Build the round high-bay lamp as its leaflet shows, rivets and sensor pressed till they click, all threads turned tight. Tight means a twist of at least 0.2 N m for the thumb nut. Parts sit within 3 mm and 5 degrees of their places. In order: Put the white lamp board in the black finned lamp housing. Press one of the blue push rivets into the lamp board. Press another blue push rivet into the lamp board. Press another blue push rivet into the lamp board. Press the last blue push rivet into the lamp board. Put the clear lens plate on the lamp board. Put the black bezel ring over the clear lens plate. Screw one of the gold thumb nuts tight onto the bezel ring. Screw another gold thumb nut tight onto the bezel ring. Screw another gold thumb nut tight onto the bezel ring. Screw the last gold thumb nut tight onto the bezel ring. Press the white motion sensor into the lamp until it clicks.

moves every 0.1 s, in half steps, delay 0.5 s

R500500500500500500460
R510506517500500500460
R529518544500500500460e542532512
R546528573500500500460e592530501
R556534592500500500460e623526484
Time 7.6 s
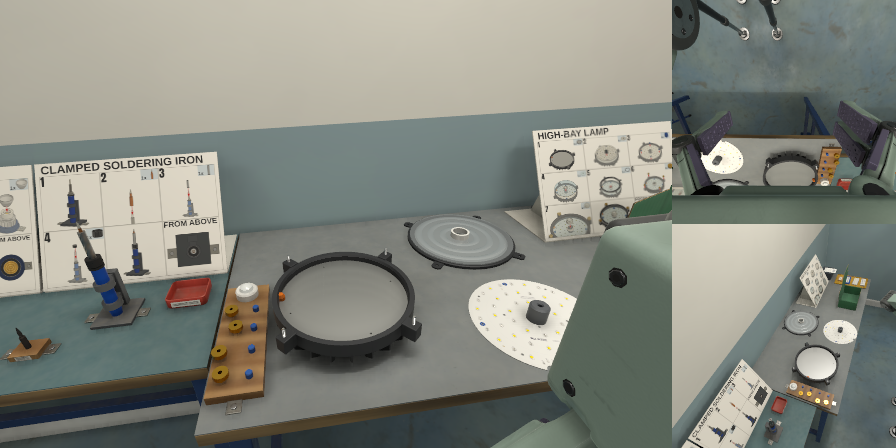C528 R525544264500600500401500486120e588523315

R563538599500500500462e633522468
R568540605e636512448
R566538602e614508443
R566538604e595512445
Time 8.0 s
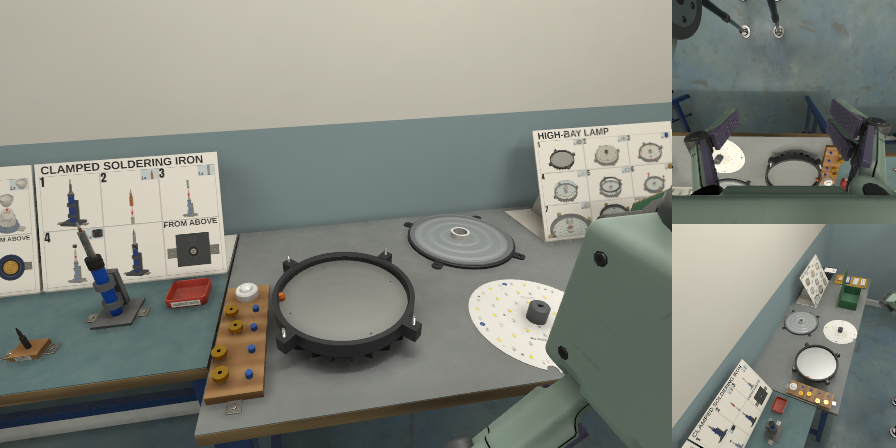C528 R528545268500600500401500486107e593526316

R564538604e577508446
R564538604e564500445
R564538604e549510460
R564538604e537508468
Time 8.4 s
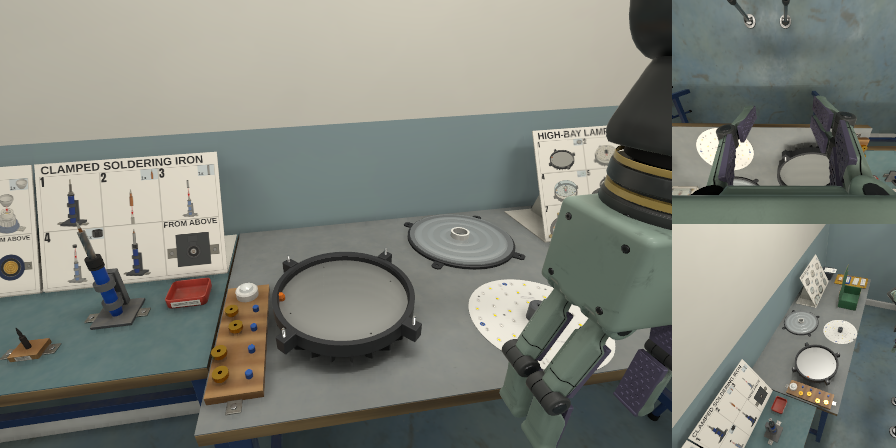C528 R543555293500600499401500486066e621531310

R564540604e528512478
R564538604e518524494
R564540604e510510494
R561540605e503500497
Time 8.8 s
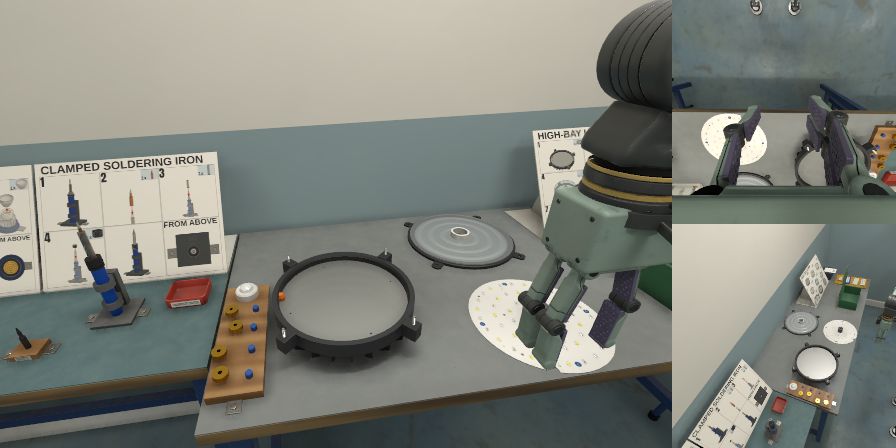C528 R557563315500600499401500486060e639533298

R563538606e498512508
R562538603
R563542606
R558544600
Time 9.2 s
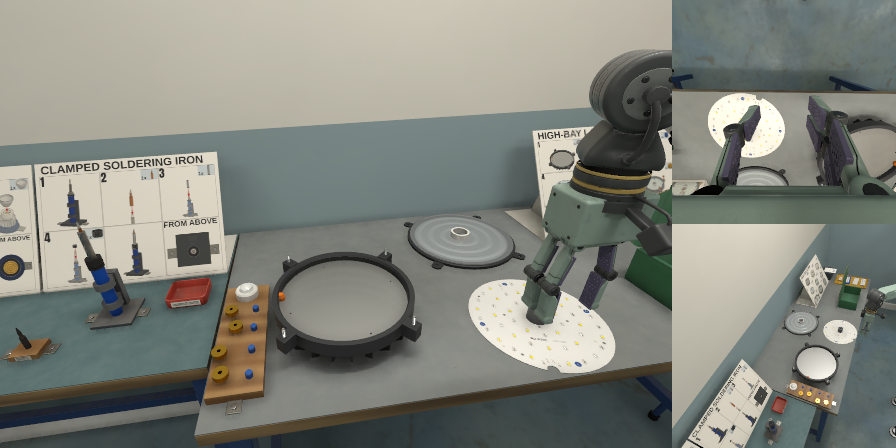C528 R570571335499600499401499486060e645538294

R546550581
R533558559
R518558537
R506550518
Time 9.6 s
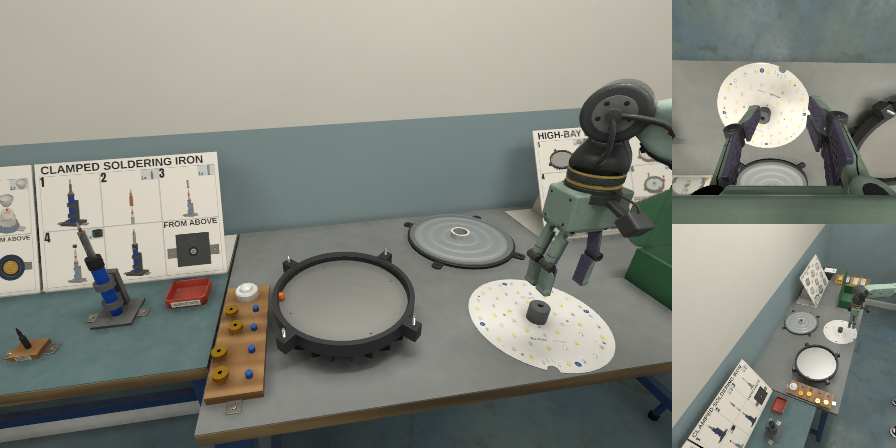C528 R586581361499600499401499486060e645541295

R498530508
R498512501
hold
hold
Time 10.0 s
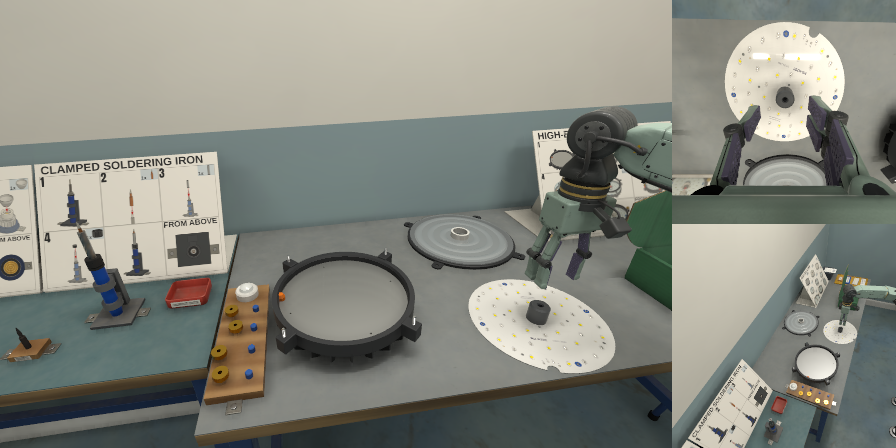C528 R596593376499600499401499486060e643548301

hold
hold
hold
R492522498
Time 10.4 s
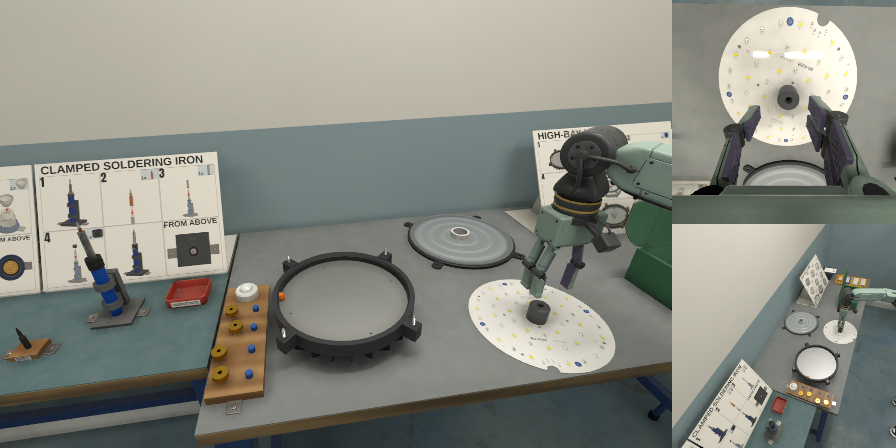C528 R596598377500600500401500486060e643551302

R486546497
R490558498
R497558497
R500548500
R500536500
R500516500
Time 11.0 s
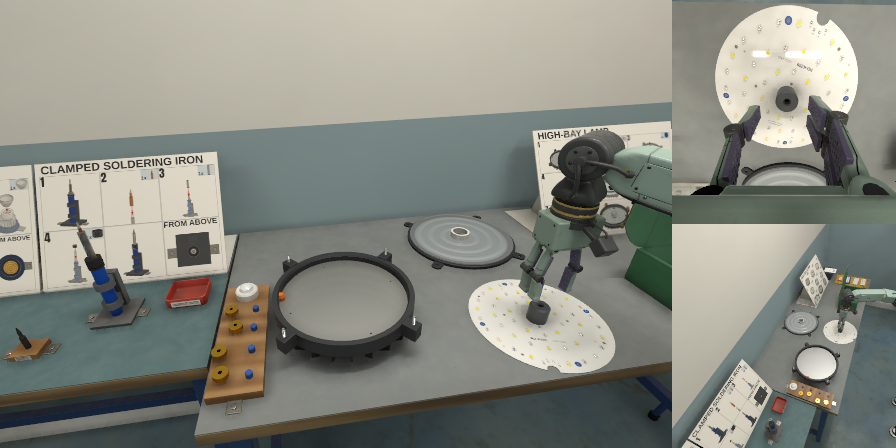C528 R595601377500600500401500486060e643552302

hold
R500500500
R500500500500500500463
hold
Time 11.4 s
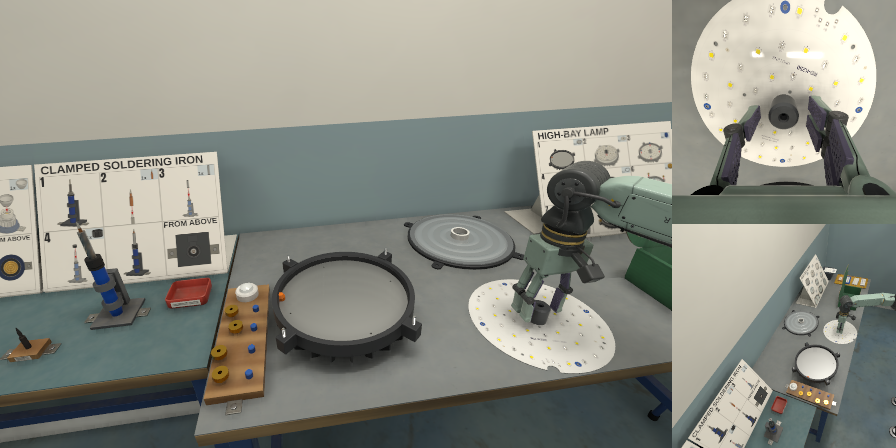C528 R594612377500600500401500486060e644558302

hold
hold
hold
hold
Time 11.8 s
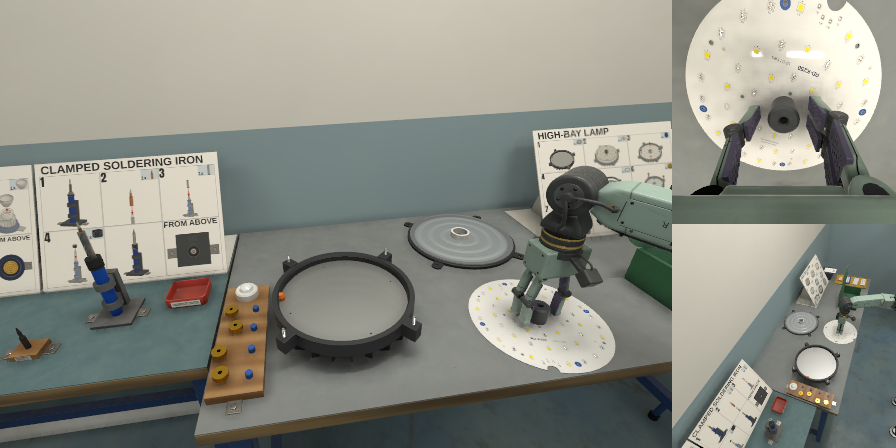C528 R594614377500600500401500486060e644559302

hold
hold
hold
hold
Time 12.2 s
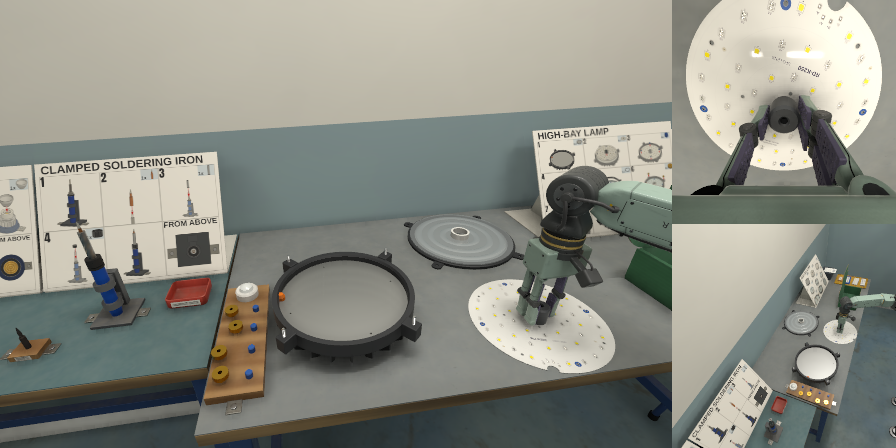C528 R594614377500600500401500486035e645559302

R500478500
R500450500
R500414500
R495392497
R475392484
R452408468
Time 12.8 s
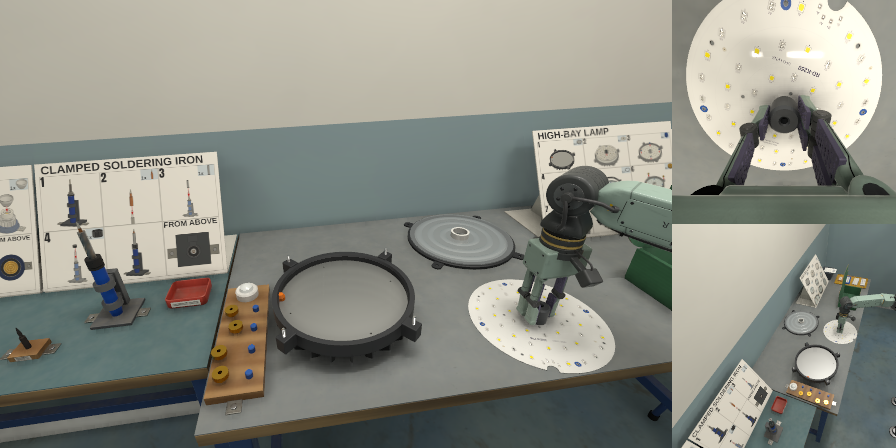C528 R594614377500600500401500486034e645559302

R424444447
R407482433
R398500428
R401500431
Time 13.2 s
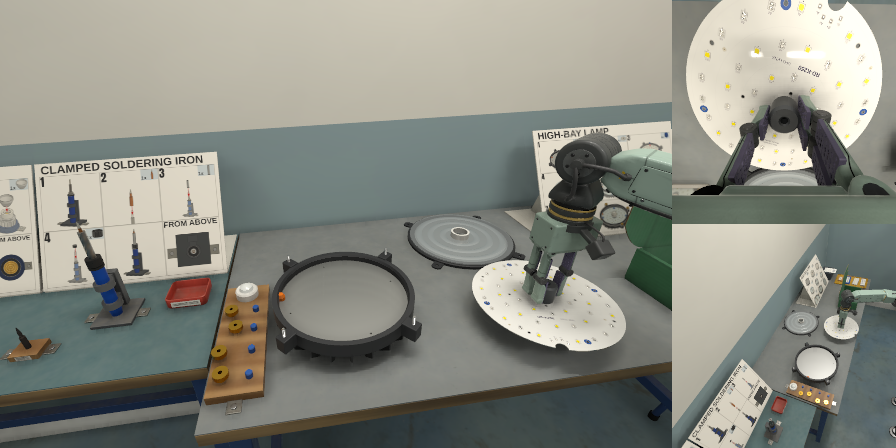C528 R594598377500600500401500486034e643551302

R412500438
R424500447
R443500462
R461500472
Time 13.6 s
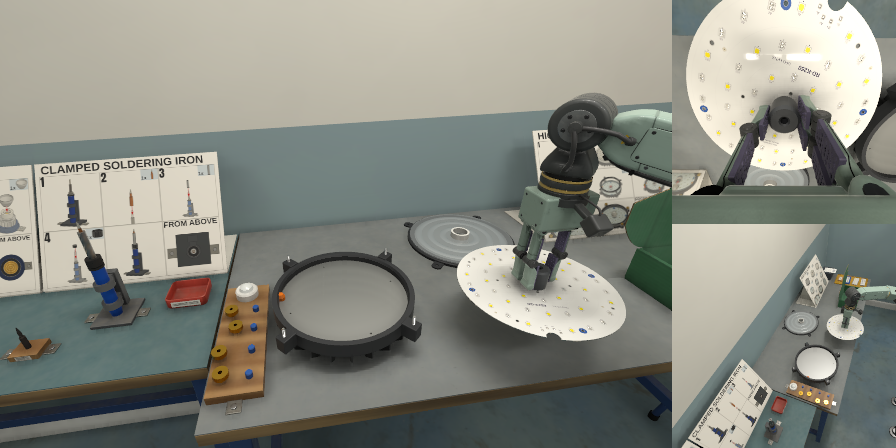C528 R579585366500600501401500486034e640543302

R481498485
hold
hold
hold
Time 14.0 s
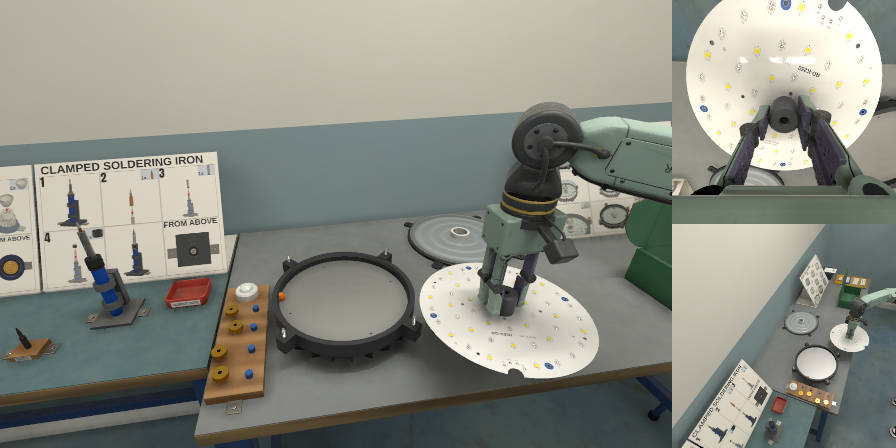C528 R560585352500600500401500486034e635541305

B503500500
B511500500
B523500500
B536499500
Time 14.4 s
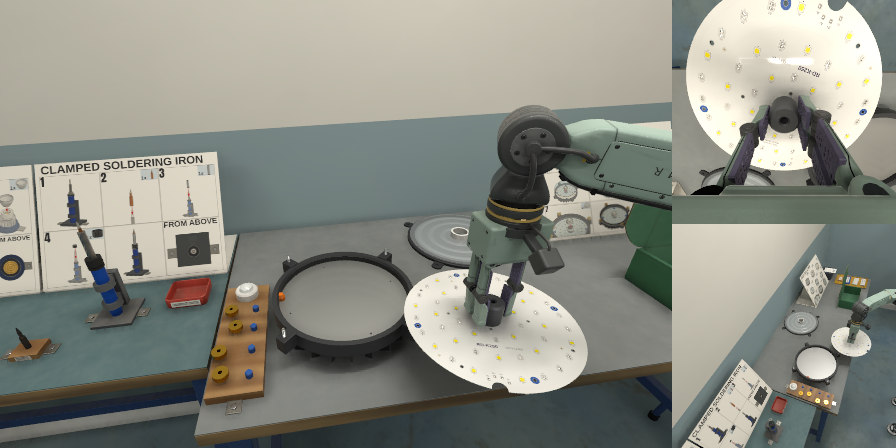C528 R555585349500600500401500486034e633540306

B546499499
B553499499
B560499499
R500502502 B563499500
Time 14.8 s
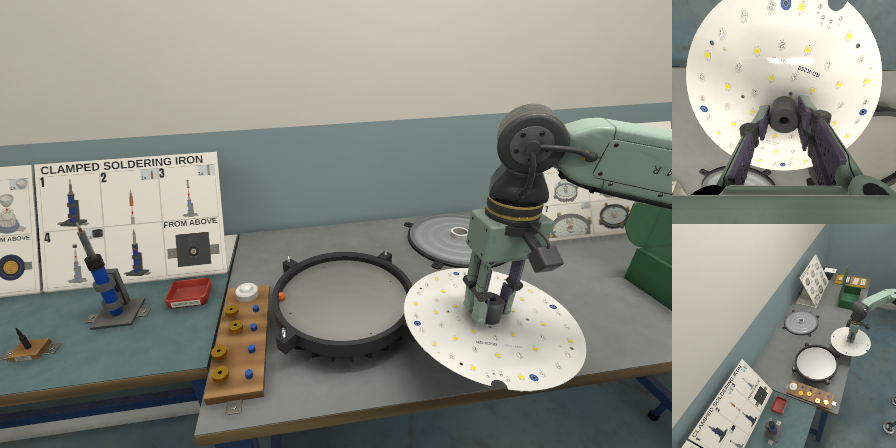C528 R555585350500600500401500486034e633540308

B563498500
B562498500
B558499499
B552499499
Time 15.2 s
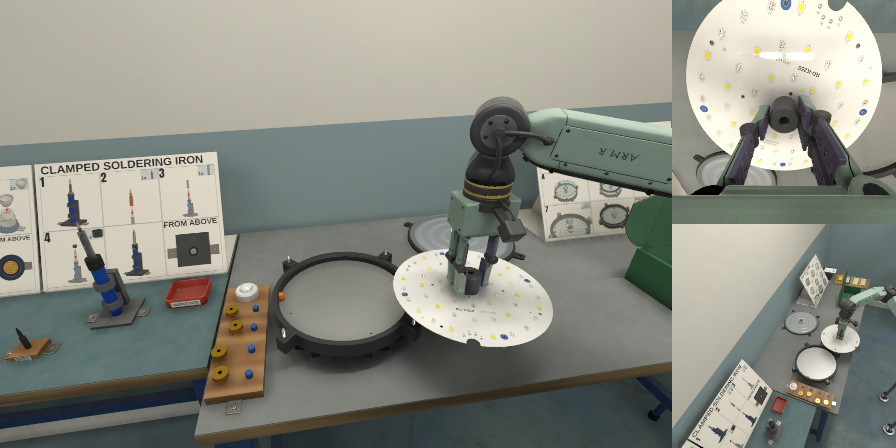C528 R553585369500600500401500486034e631540327

B542499500
B532500500
B520500500
B509500500
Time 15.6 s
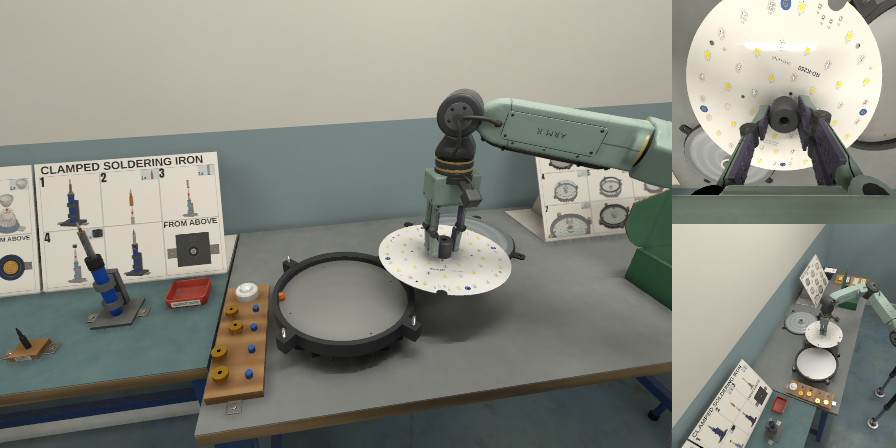C528 R550585397500600500401500486034e628540354

hold
hold
hold
hold
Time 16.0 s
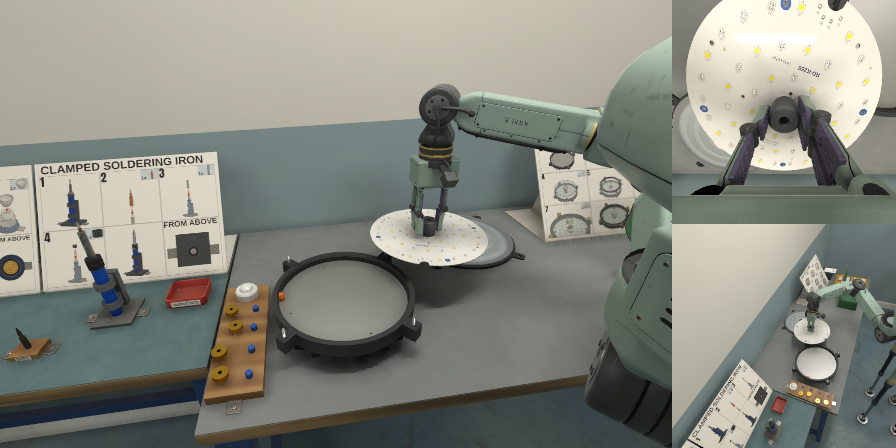C528 R548585415500600500401500486034e625541374

hold
hold
R484498488500512500500
R465498473500526500500
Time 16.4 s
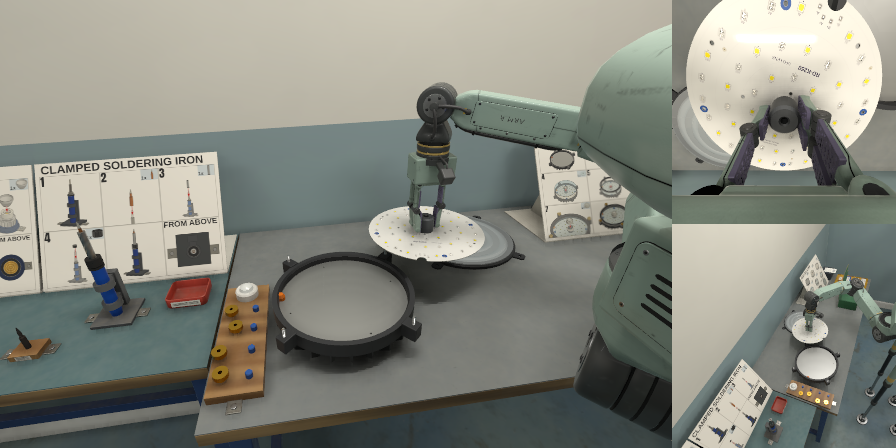C528 R547585418500600500401500486034e625540376

R440498457500542500500
R423498445500556500500
R411498434500566500500e447480525
R407498431500568500500e441494531
R405500431500570502500e432504535
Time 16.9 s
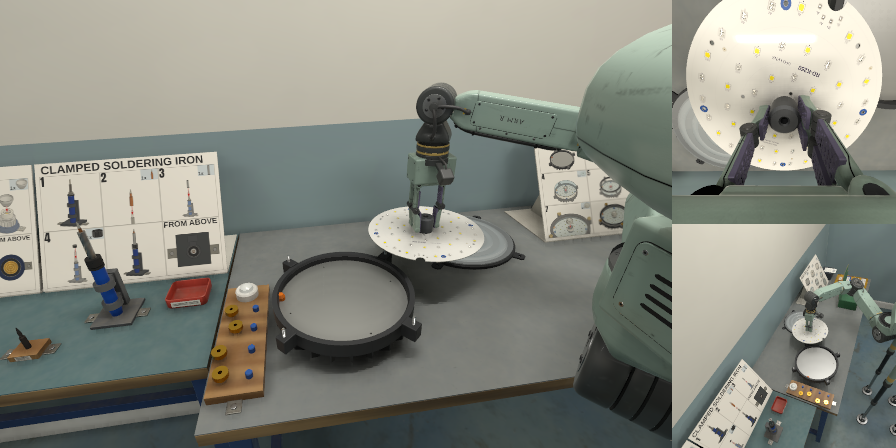C528 R546585418500600500400500490034e625540376

R405498431500572502500e427496530
R409500433500568502500e423500529
R420504440500562502500e425514530
R437520452500554502500e438524527
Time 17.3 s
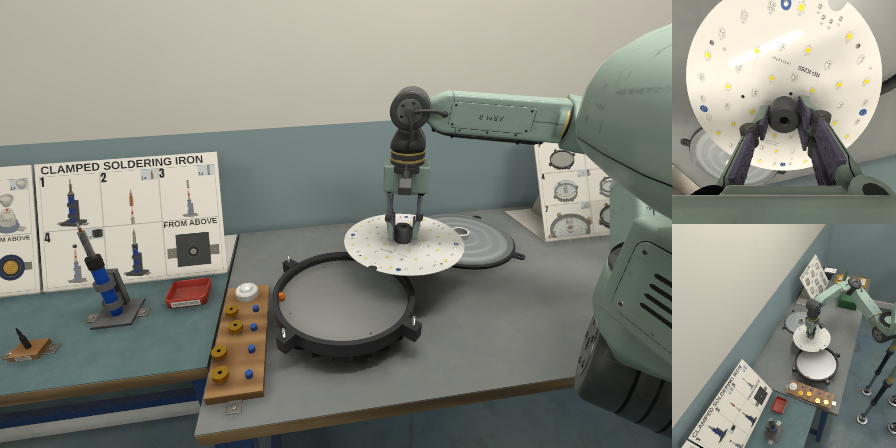C528 R530585406500600500405500530034e616534379

R459534472500542500500e461516516
R479540485498524501500
R491534494500508502500
R500518500
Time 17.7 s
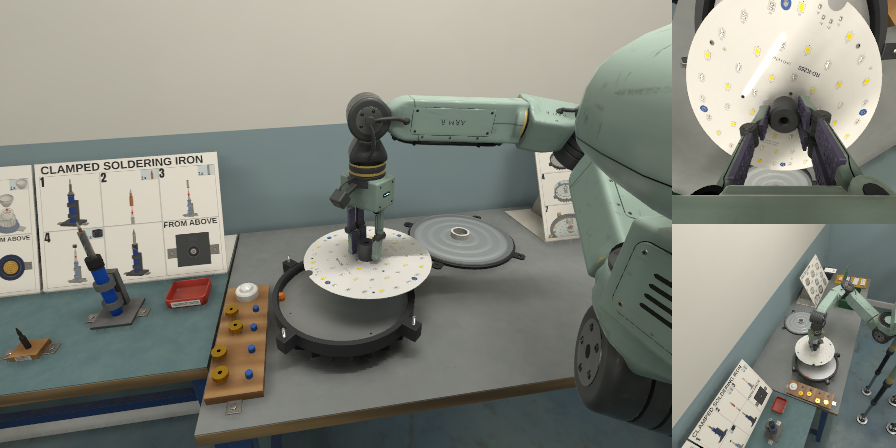C528 R510585391500600501432500573034e600534386

R502504500500500500500
hold
hold
hold
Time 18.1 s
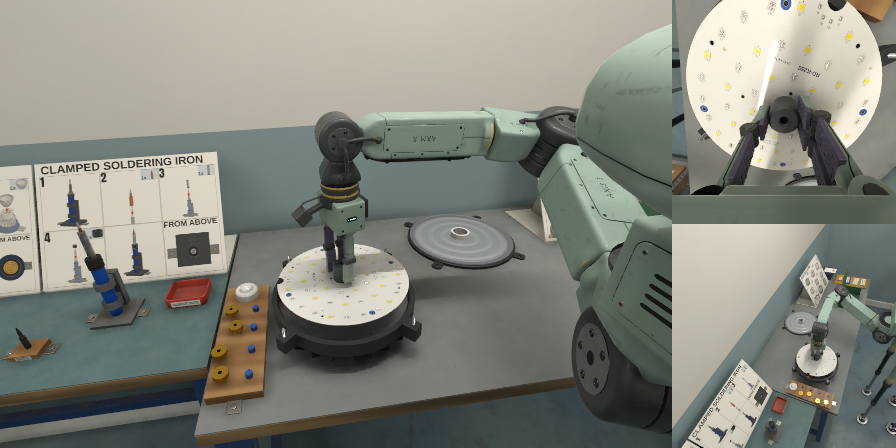C528 R500592384500600500458500591034e590538390

hold
hold
R500502500
R500506498
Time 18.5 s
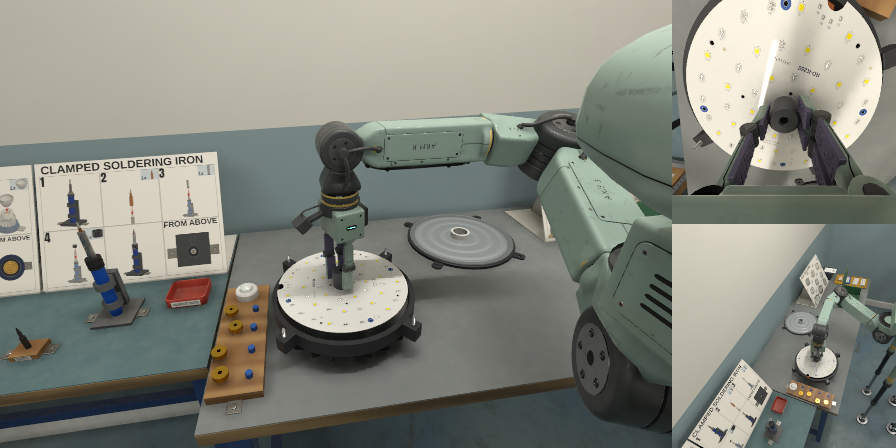C528 R500594384500600500459500591034e590539390

R500508498
R500510498
R500510498
R500510500
R500510500
R500510500
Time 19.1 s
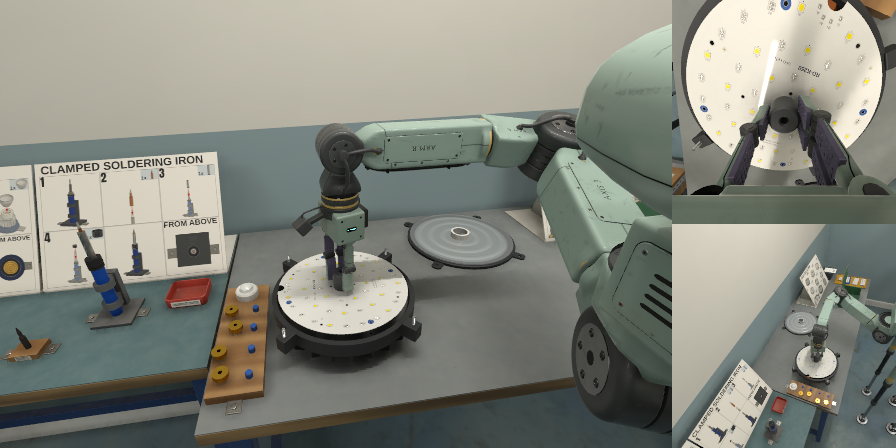C528 R500596383500600500459500591034e590539391

R500508500
R500508500
R500510500
R500510500
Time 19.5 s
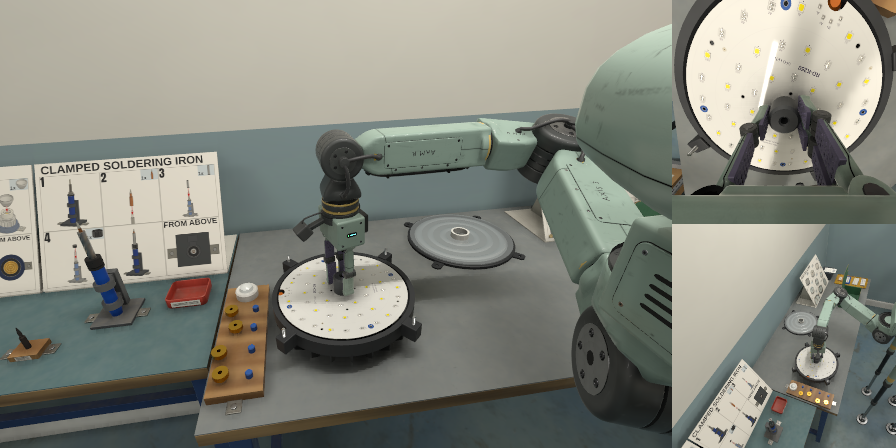C528 R500598383500600500459500591034e590540391

R500508500
hold
R500498500
hold
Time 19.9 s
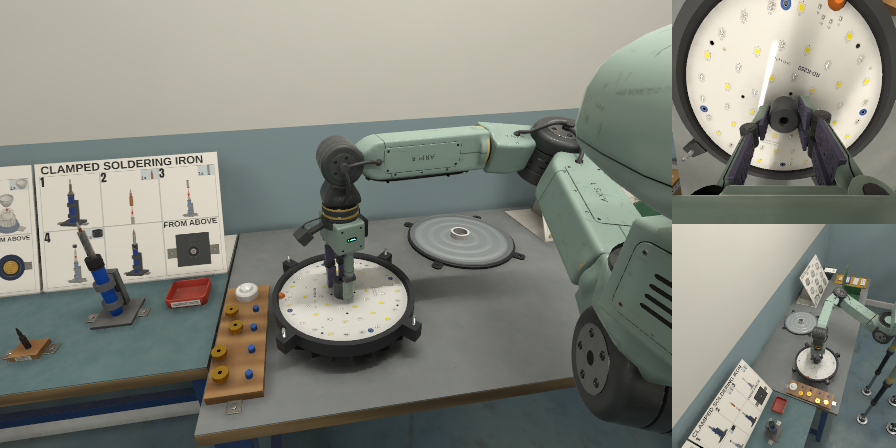C528 R500600383500600500459500591034e590541391

hold
hold
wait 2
R500500498500500500515
hold
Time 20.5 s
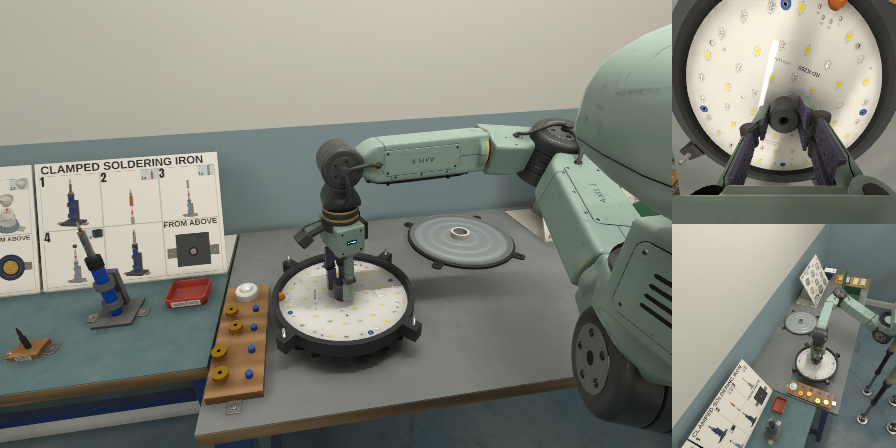C528 R500601383500600500459500591034e590542391

hold
hold
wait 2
R500468500
R492438498500502500474
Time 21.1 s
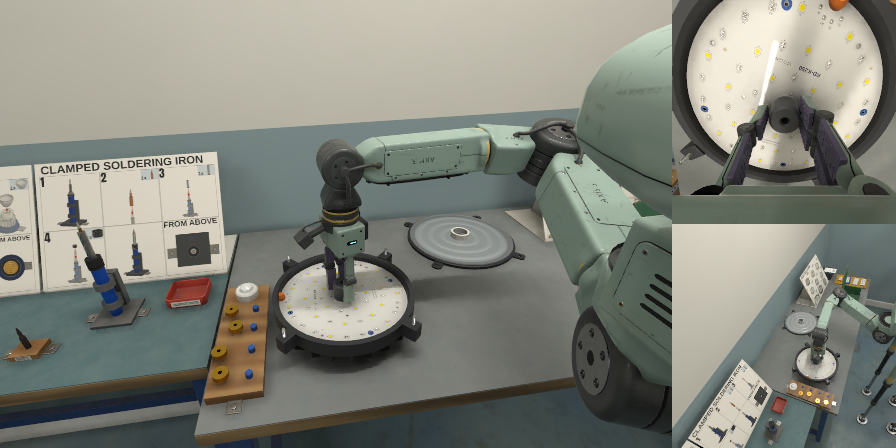C528 R500601383500600500459500591043e590542391

R456446488500510500500
R411472477500518500500
R382492468500522498500e375496506
R376498467500522500500e370520504
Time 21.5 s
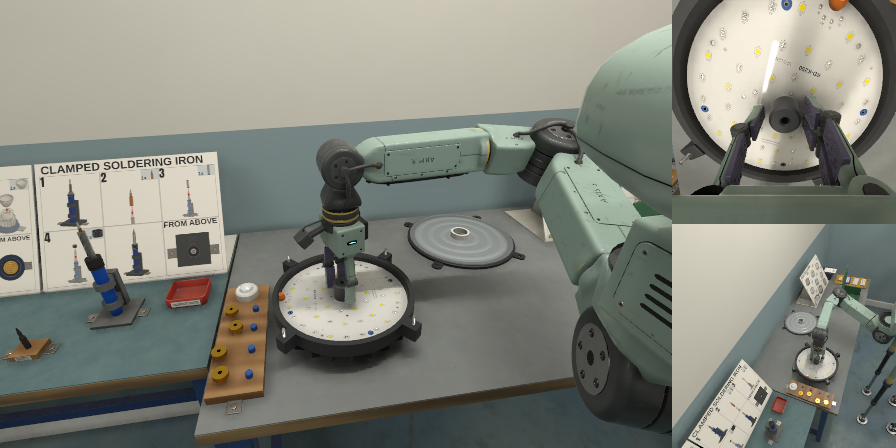C528 R500601383500600500459500591050e590542391

R379504465500522500500e372520495
R386512469500522500500
R419536477501520502500
R454560487501516502500
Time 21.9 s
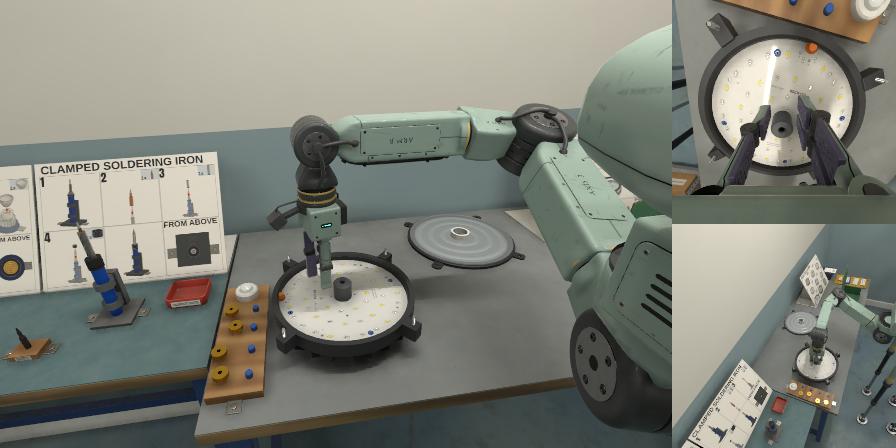C528 R490591381500600500465500594034e580536391

R481562495501510502500
R492548498
R498524500
hold
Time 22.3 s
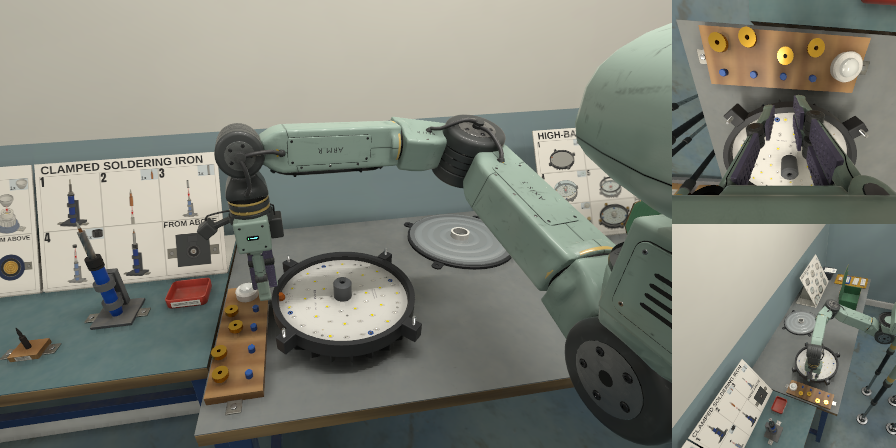C528 R462593373501600499483501598024e553539389

hold
R502500500500502500500
hold
hold
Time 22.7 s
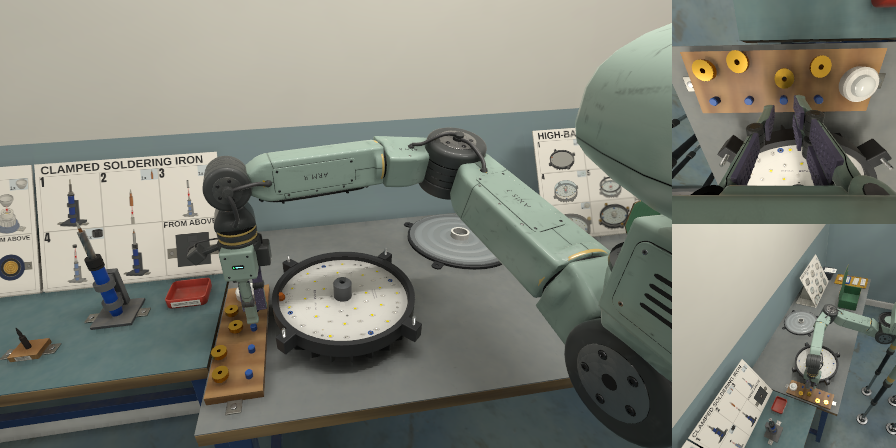C528 R458604372500600500489500599024e547544389

hold
R500516500
R502532500
R502534500
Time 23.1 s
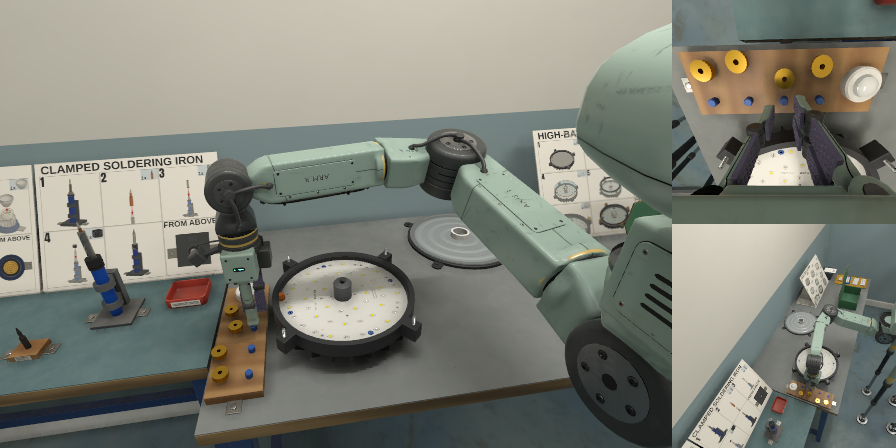C528 R458604372500600500490500599024e547544389

R502524500
R500514498
hold
hold
R500500500500500500476
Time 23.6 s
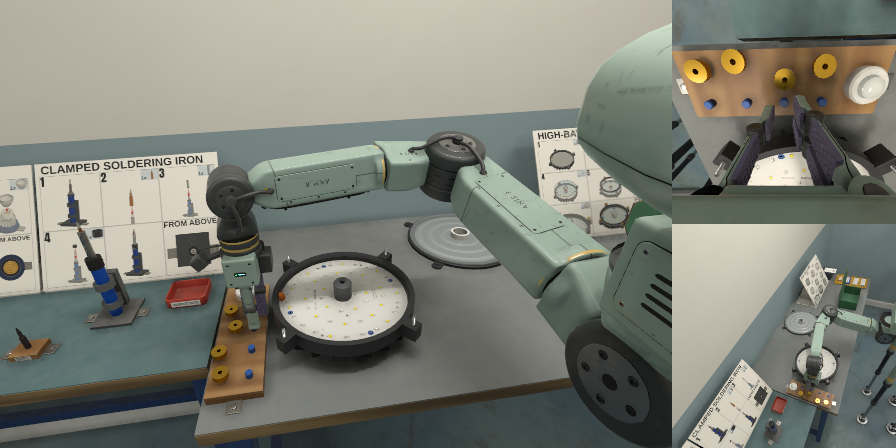C528 R459608372500600500490500599024e547546390

hold
hold
hold
hold
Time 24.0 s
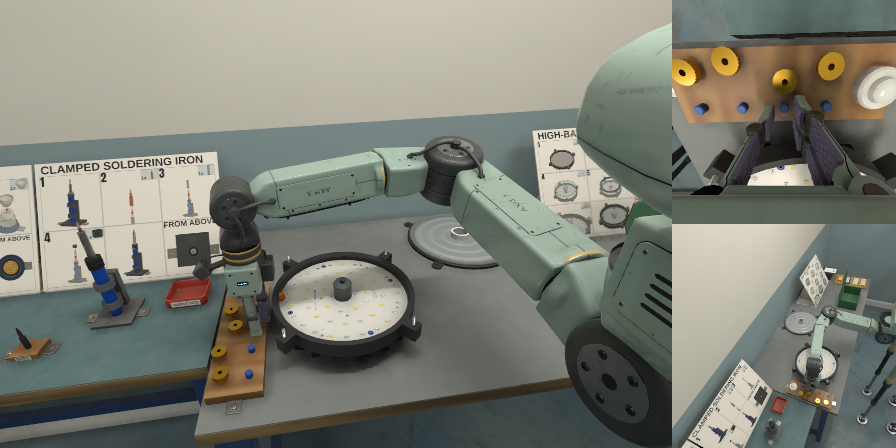C528 R459611372500600500490500599024e547547390

hold
hold
hold
R500468500
